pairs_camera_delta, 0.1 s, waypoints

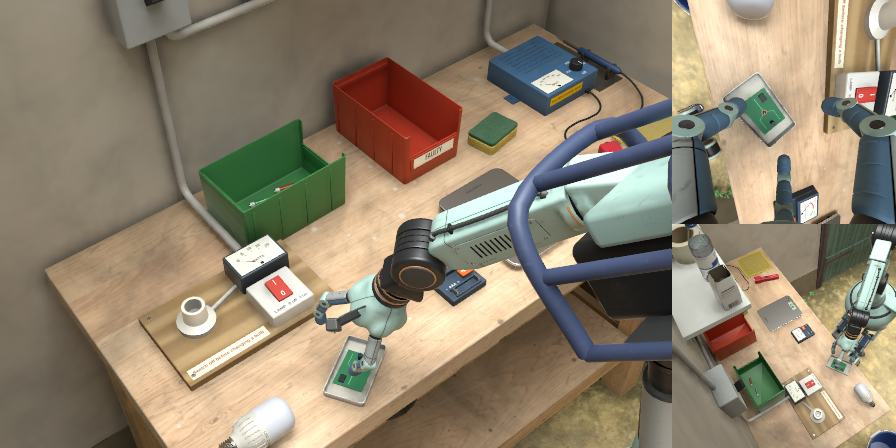R 25 174 1309, -35 53 77, -8 -84 54, 91, tips 0 -54 147, 46 27 147, -46 27 147. Camera 2022, -4 -71 -71

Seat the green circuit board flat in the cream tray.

position x=+21 y=-19 z=-31 rotation rx=-0.1 ry=+0.4 rz=-0.1 grip=+1 thumb thumb_x=+0 thumb_y=+0 thumb_z=+0 index index_x=+0 index_y=+0 index_z=+0 middle middle_x=+0 middle_y=+0 middle_z=+0
